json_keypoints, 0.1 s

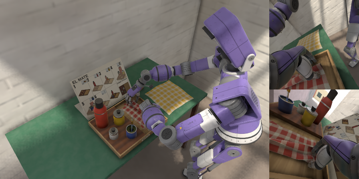R 582 -95 36, 0 0 -100, 70 71 0, 40, tips 15 20 125, 22 72 128, 3 77 127, -14 78 124. L 395 -2 37, 0 -1 -100, 26 97 -1, 42, tips 15 -19 126, 22 -75 128, 3 -77 127, -15 -78 124. Base. Camera 246 915 1154, 22 -69 -68, -95 -31 0
{"right": {"points": [581.6, -94.6, 156.1, 560.9, -115.9, 36.1, 602.9, -73.6, 36.1], "thumb": [15.0, 20.1, 125.4], "index": [22.4, 72.2, 127.7], "middle": [3.0, 77.4, 127.4], "ring": [-14.4, 77.8, 124.5]}, "left": {"points": [395.8, -0.3, 157.3, 403.4, 28.3, 36.9, 387.6, -31.4, 37.6], "thumb": [15.1, -19.1, 125.7], "index": [22.1, -74.8, 127.5], "middle": [3.1, -76.9, 127.1], "ring": [-15.3, -78.3, 124.3]}, "base": [0.0, 0.0, 0.000]}

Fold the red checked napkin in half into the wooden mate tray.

{"right": {"points": [581.4, -94.7, 157.9, 549.8, -127.1, 37.8, 613.8, -62.5, 38.0], "thumb": [15.2, 3.4, 124.7], "index": [21.3, 88.4, 125.5], "middle": [4.3, 91.1, 125.1], "ring": [-12.3, 90.3, 121.7]}, "left": {"points": [396.2, -1.1, 158.6, 407.5, 41.8, 38.1, 384.2, -46.4, 39.1], "thumb": [15.1, -2.5, 124.7], "index": [21.4, -90.0, 125.2], "middle": [4.4, -88.8, 125.5], "ring": [-12.0, -88.3, 122.1]}}
